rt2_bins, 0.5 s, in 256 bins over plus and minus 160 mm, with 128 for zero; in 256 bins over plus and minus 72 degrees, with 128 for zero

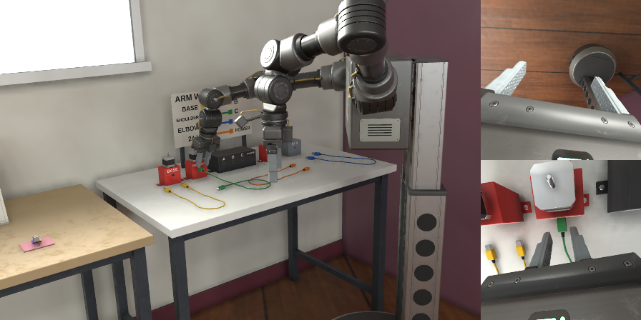R 705 -256 73, 26 -22 -94, -64 -77 0, 31. L 332 467 260, 0 0 -100, 0 -100 0, 110. Base. Camera 205 1721 636, 16 -95 -26, -99 -16 -4

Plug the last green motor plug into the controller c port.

0 90 173 138 131 133 202 172 128 128 128 128 128 128 0 128 128 128
